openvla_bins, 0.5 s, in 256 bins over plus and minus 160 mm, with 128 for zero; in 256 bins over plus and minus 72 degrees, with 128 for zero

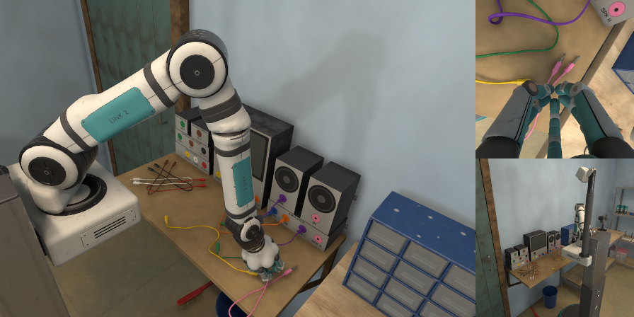R 96 331 934, 33 67 66, 49 48 -73, 13, tips 0 -15 146, 14 -5 146, 9 12 146, -9 12 146, -14 -5 146. Base. Camera 853, 7 -83 -55

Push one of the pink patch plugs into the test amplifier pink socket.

123 139 130 147 128 132 25 128 128 128 128 128 128 128 128 128 128 128 128 128 128 128 128 128 128
